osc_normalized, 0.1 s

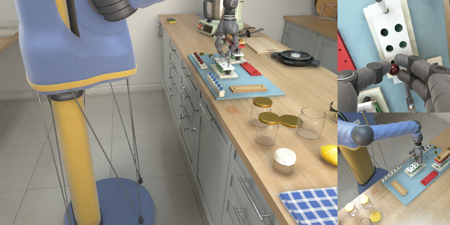R 732 -1 1034, 0 0 -100, -81 59 0, 7, tips 0 -16 176, 15 10 176, -15 17 178. Base. Camera -199 -1279 1518, 37 80 -48, 91 -42 0

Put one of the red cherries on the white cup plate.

[0.000, 0.000, 0.000, 0.000, 0.000, 0.000, 1.00, 0.000, -0.013, 0.009, 0.000, 0.015, 0.003, 0.000, 0.008, 0.005, 0.000, 0.000, 0.000]
